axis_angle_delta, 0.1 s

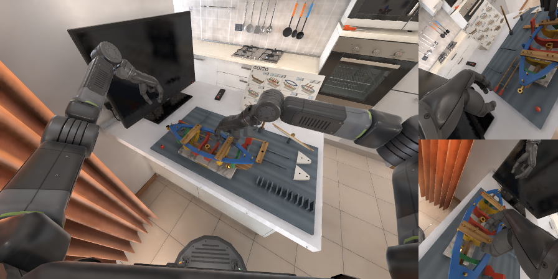R 450 -46 1071, 1 0 -100, 45 89 0, 33, tips 15 22 125, 24 71 125, 7 71 125, -10 42 64, -21 38 58. L 638 289 1134, 0 0 -100, -59 81 0, 25, tips 15 -27 124, 24 -66 125, 6 -67 125, -10 -41 66, -21 -39 60. Base. Head 3 47. Camera 74 5 1486, 68 3 -73, 5 -100 0

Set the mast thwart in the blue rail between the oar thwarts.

right position: 1.1 -2.5 1.6; rotation: -0.36 0.93 0.06 0.1; gripper: 3.4; thumb: 0.0 0.0 0.0; index: 0.0 0.0 0.0; middle: 0.0 0.0 0.0; ring: 0.0 0.0 0.0; little: 0.0 0.1 0.1
left position: 0.0 0.0 0.0; rotation: 0.94 -0.34 0.08 0.1; gripper: 2.5; thumb: 0.0 0.0 0.0; index: 0.0 0.0 0.0; middle: 0.0 0.0 0.0; ring: 0.0 0.0 0.0; little: 0.0 0.0 0.0
base: 0.0 0.0 0.0
head: -0.1 -0.1
